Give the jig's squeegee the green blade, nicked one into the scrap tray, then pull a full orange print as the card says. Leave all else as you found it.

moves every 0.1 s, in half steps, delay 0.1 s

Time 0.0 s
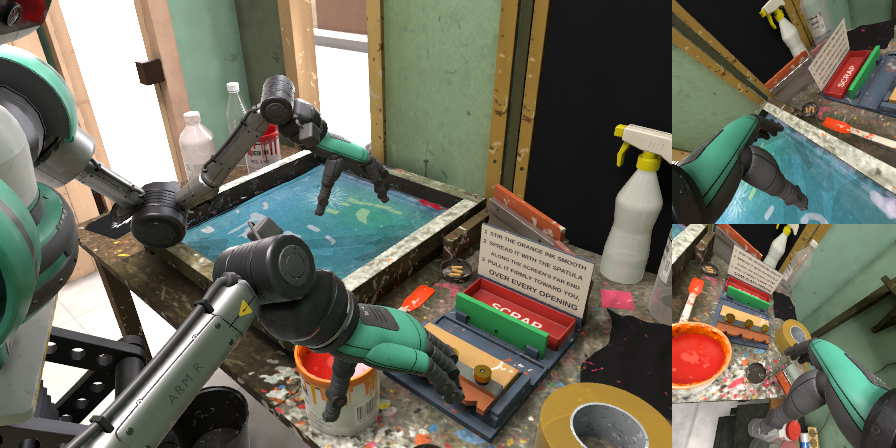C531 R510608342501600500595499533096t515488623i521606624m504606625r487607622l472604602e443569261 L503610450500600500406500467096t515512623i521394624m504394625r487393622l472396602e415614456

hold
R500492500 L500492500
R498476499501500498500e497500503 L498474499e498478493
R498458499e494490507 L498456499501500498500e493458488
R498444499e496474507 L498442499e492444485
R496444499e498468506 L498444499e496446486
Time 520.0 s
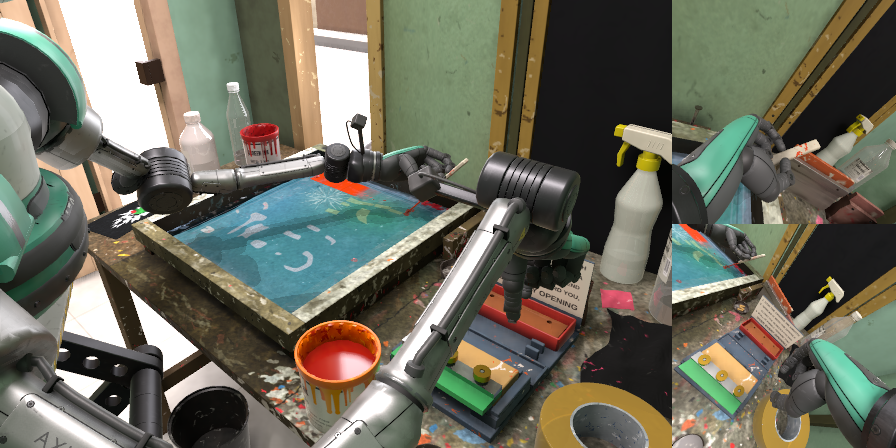C531 R551602368500600500557500582018t515523624i515570626m506543574r490540566l478539559e485579289 L550615479577527442438509422004t517467607i518440609m507455562r490457556l478458551e419599460

hold
hold
hold
L498494501
L498488501
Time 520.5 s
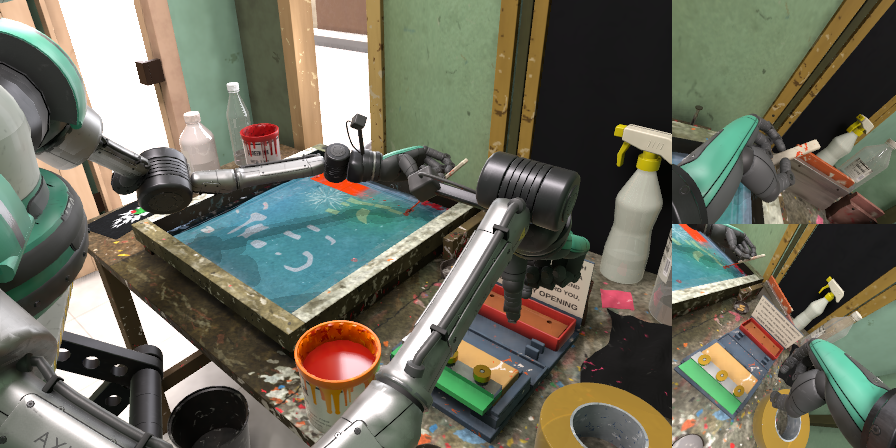C531 R551602368500600500557500582018t515523624i515570626m506543574r490540566l478539559e485579289 L550615479577527442438509422004t517467607i518440609m507455562r490457556l478458551e418599460

L496478501e487490521
L490466497e478484531
L479454492e464478544
L469446478
L460444459498504499500
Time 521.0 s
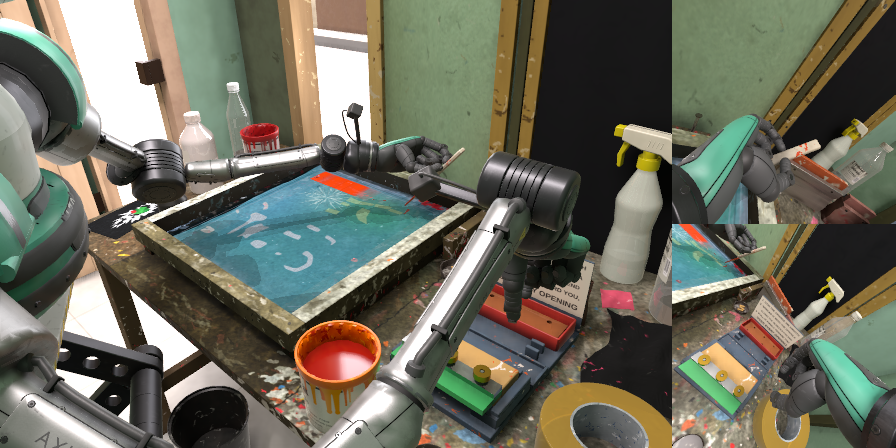C531 R551601368500600500557500582018t515523624i515570626m506543574r490540566l478539559e485579289 L547608479577527442438509422004t517467607i518440609m507455562r490457556l478458551e414596466

L458438444496508501500
L460440432497510503500
L462440424497514503500
L466444417495520503500
L469446414493522502500
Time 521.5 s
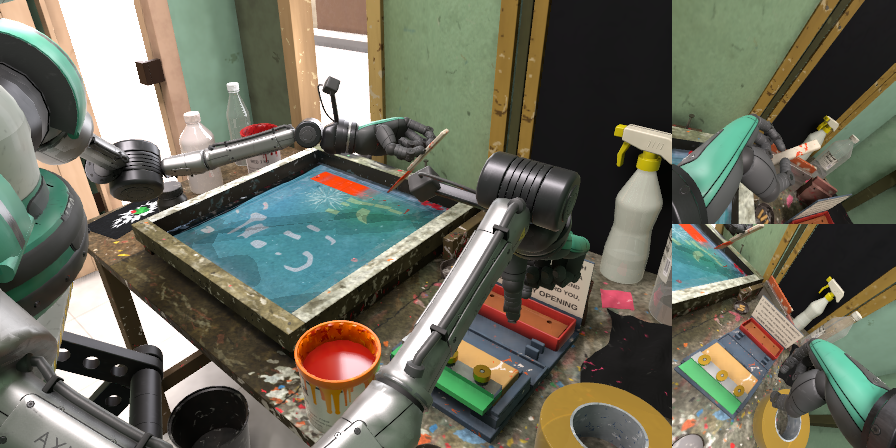C531 R551602368500600500557500582018t515523624i515570626m506543574r490540566l478539559e485579289 L537593464573527437433507426004t517467607i518440609m507455562r490457556l478458551e403597469

L470450410493524502500
L468452409495524503500
L469456407495526503500
L467460407495526503500
L467466407493526502500
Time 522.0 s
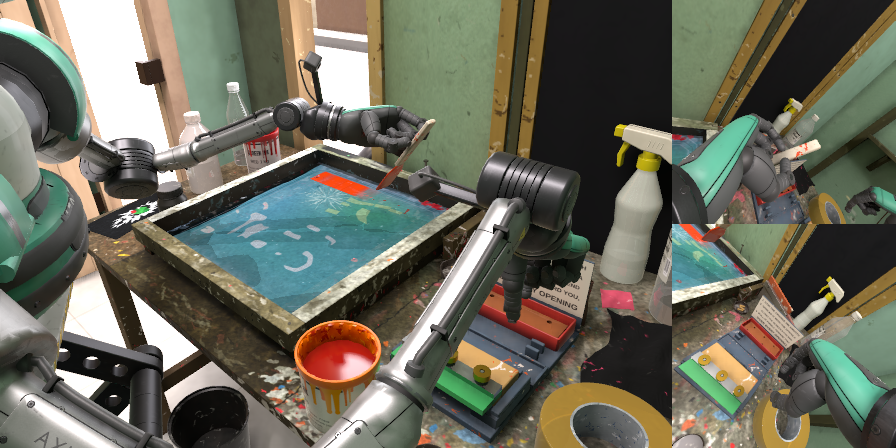C531 R551602368500600500557500582018t515523624i515570626m506543574r490540566l478539559e485579289 L529580440558525422419502441004t517467607i518440609m507455562r490457556l478458551e401596470

L465470406493526502500
L464476404494526500500
L462482403494528500500
L462494403494528500500
L462500403494528500500
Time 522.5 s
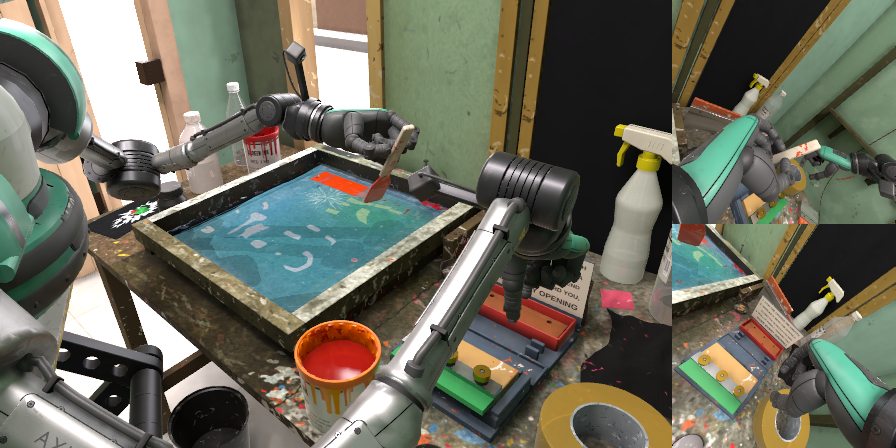C531 R551602368500600500557500582018t515523624i515570626m506543574r490540566l478539559e485579289 L519573415538521410408498461004t517466607i518440609m507455562r490457556l478458551e403597469

L462506403492528500500
L459512405492528498500
L459520405492526498500
L459524406492526498500
L459528406492528498500
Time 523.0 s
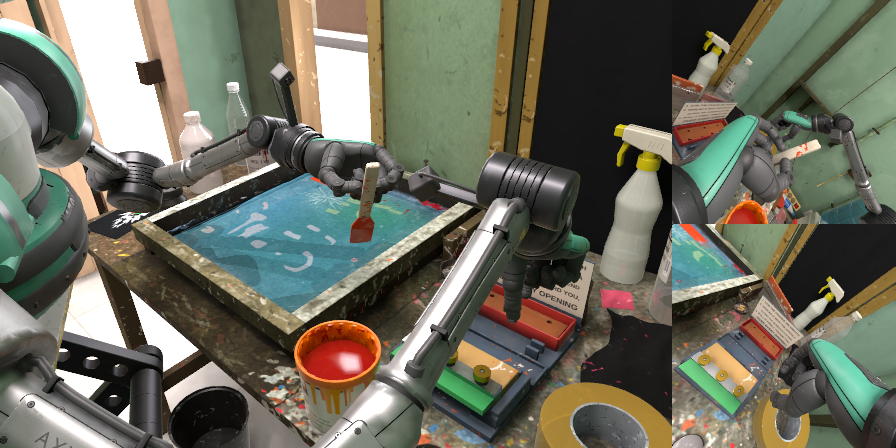C531 R551602368500600500557500582018t515523624i515570626m506543574r490540566l478539559e485579289 L508576389514514402401497485004t517466607i518440609m507455562r490457556l478458551e405602463

L460530411493528496500
L463530420495524496500
L469526435494518498500
L476518453496514499500
L484512470499510498500
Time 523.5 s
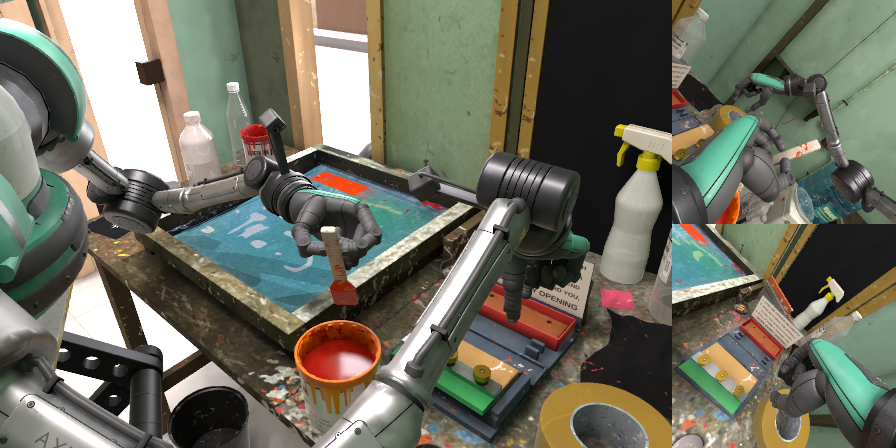C531 R551602368500600500557500582018t515523624i515570626m506543574r490540566l478539559e485579289 L498583367493508401400499507004t517466607i518440609m507455562r490457556l478458551e406607455

L492506485
Li502512493
hold
hold
hold
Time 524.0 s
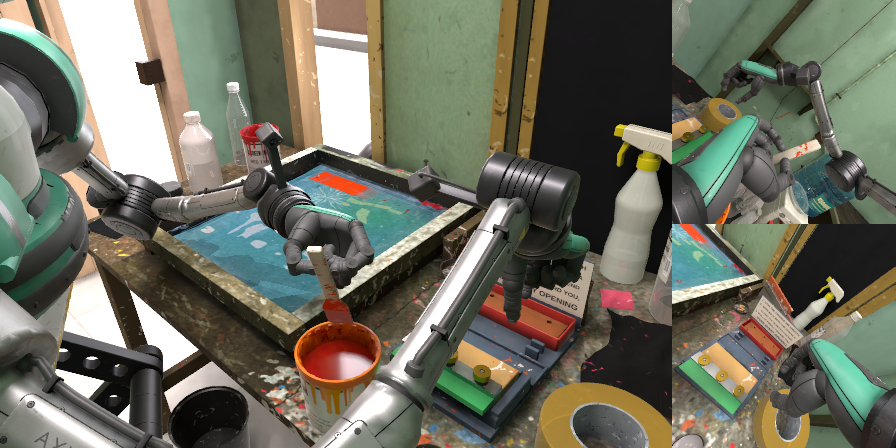C531 R551602368500600500557500582018t515523624i515570626m506543574r490540566l478539559e485579289 L495585362489508401401500511004t517467607i518440609m507455562r490457556l478458551e406608453

hold
hold
L498512499498502501500
L497528497497506503500
L495544494497510503500
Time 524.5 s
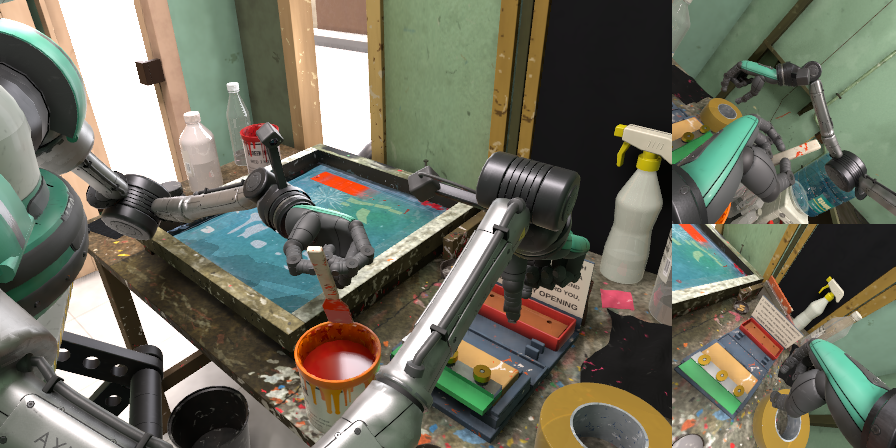C531 R551601368500600500557500582018t515523624i515570626m506543574r490540566l478539559e485579289 L495585363488507401401500512004t517467607i518440609m507455562r490457556l478458551e406608453

L495552494495510503500
L495554496
L496552499498502501500
L498548499
L499544498498502501500
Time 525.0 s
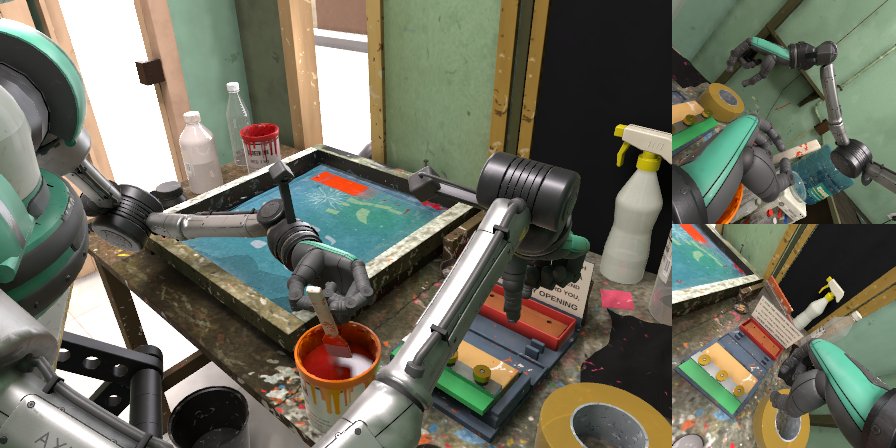C531 R551602368500600500557500582018t515523624i515570626m506543574r490540566l478539559e485579289 L494598362482504402402498518004t517467607i518440609m507455562r490457556l478458551e403611449

L499530498496500501500
L501514498496500501500
L500502500494500500500
L499496502493500502500
L499494504491500503500
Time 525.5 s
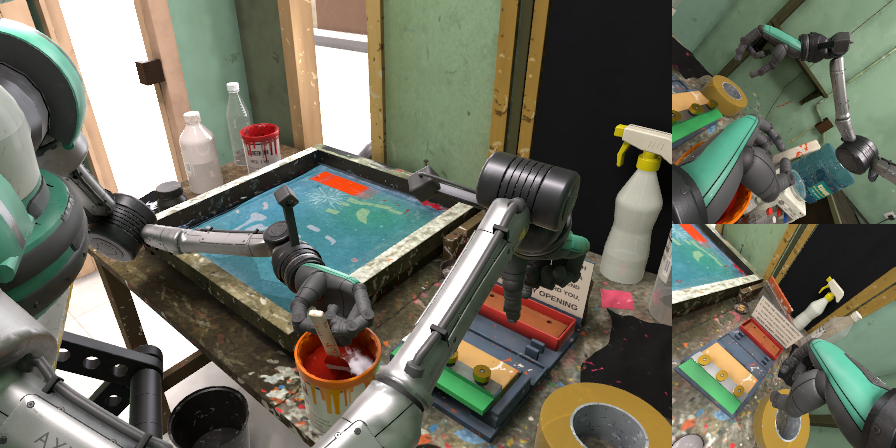C531 R551601368500600500557500582018t515523624i515570626m506543574r490540566l478539559e485579289 L494605361481500402402498519004t517467607i518440609m507455562r490457556l478458551e401613444

L502490509489500503500
L502488513487500502500
L502488515487500502500
L502488515487500502500
L502488513487500502500
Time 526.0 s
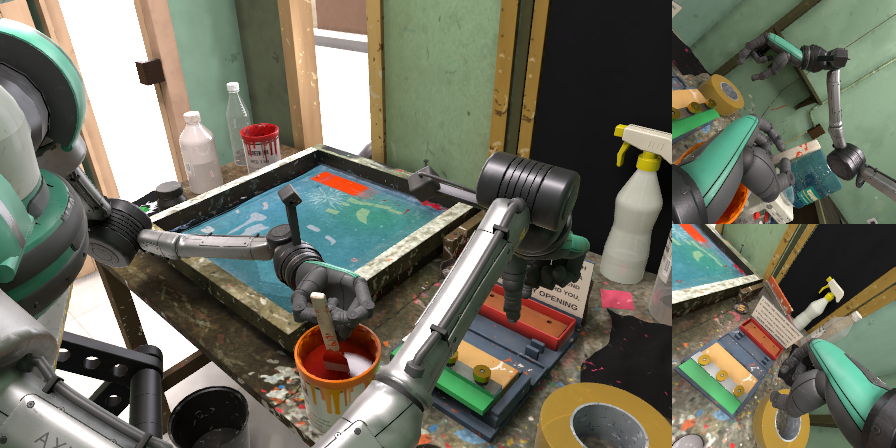C531 R551602368500600500557500582018t515523624i515570626m506543574r490540566l478539559e485579289 L494602364482489402402498519004t517467607i518440609m507455562r490457556l478458551e399614442

L504486514487500502500
L504486514487500502500
L502488515487500502500
L502490515487500502500
L500490513489500503500
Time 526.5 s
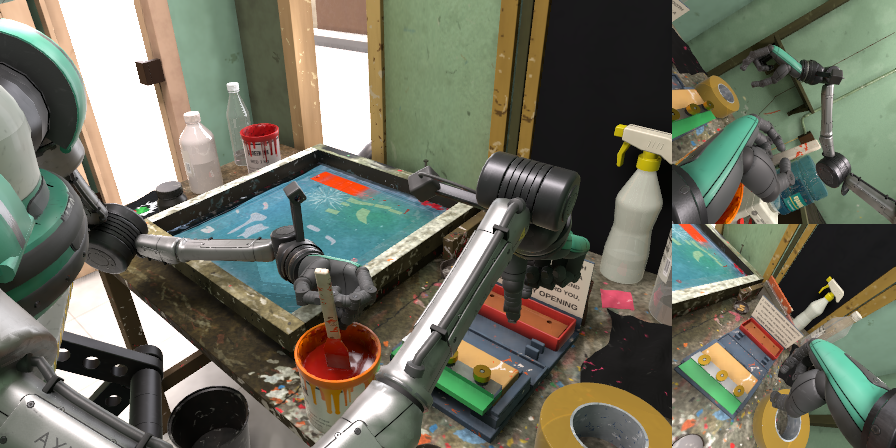C531 R551602368500600500557500582018t515523624i515570626m506543574r490540566l478539559e485579289 L495599368482477404402498519004t517467607i518440609m507455562r490457556l478458551e398615439

L503490511489500503500
L503490511491500502500
L501492511491500502500
L501494511491500502500
L502494509491500502500
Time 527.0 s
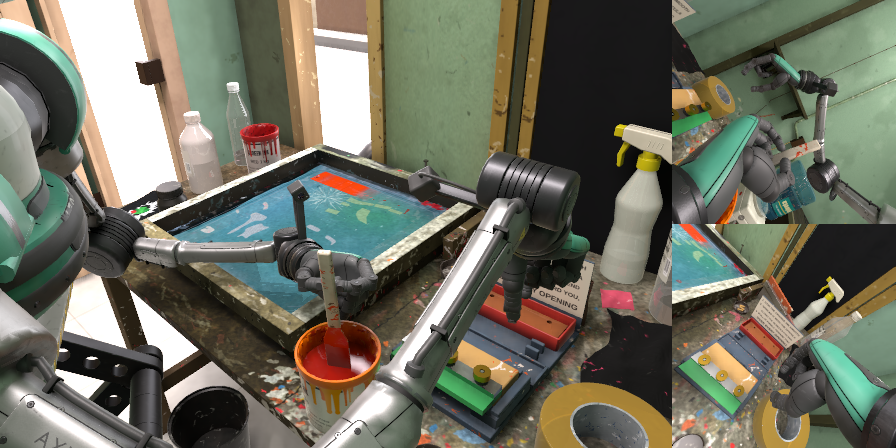C531 R551602368500600500557500582018t515523624i515570626m506543574r490540566l478539559e485579289 L496596371483468407402498519004t517467607i518440609m507455562r490457556l478458551e397616437

L502494507494500500500
L501494504496500501500
hold
hold
L498498499
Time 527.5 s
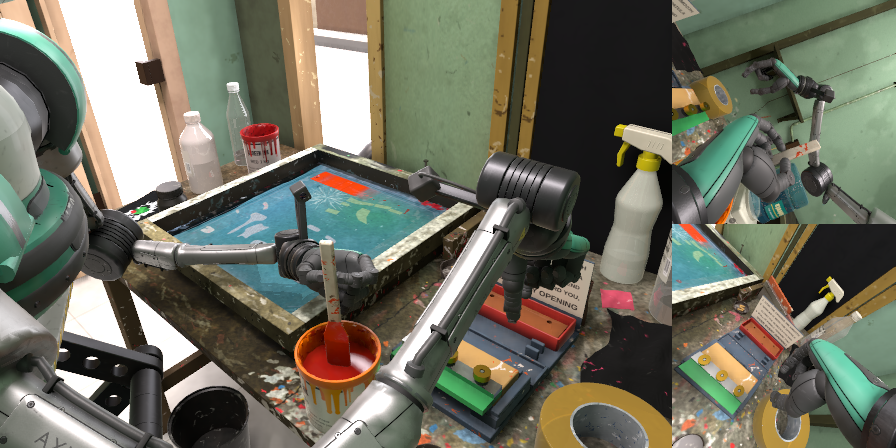C531 R551602368500600500557500582018t515523624i515570626m506543574r490540566l478539559e485579289 L496595373483463409402498519004t517467607i518440609m507455562r490457556l478458551e397616436

L500496500
hold
hold
L498498499
hold
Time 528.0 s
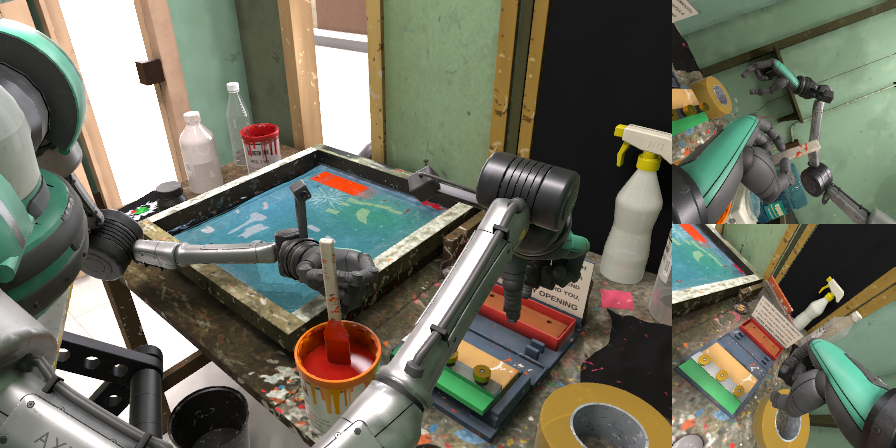C531 R551602368500600500557500582018t515523624i515570626m506543574r490540566l478539559e485579289 L496594373483463409402498519004t517467607i518440609m507455562r490457556l478458551e397616436

hold
L500498500
L500496500
hold
hold
